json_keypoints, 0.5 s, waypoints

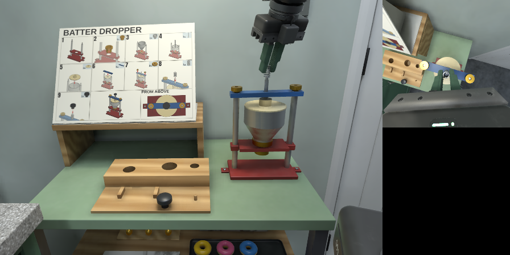R 327 -401 300, 23 -27 -93, -75 -66 0, 15. Camera 246 261 392, 38 -85 -36, -92 -40 -4
{"arm": {"points": [298.9, -368.3, 411.9, 340.1, -389.1, 299.8, 313.8, -412.3, 299.9]}}

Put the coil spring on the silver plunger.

{"arm": {"points": [298.5, -368.9, 400.8, 337.7, -391.8, 288.7, 315.7, -411.1, 288.8]}}
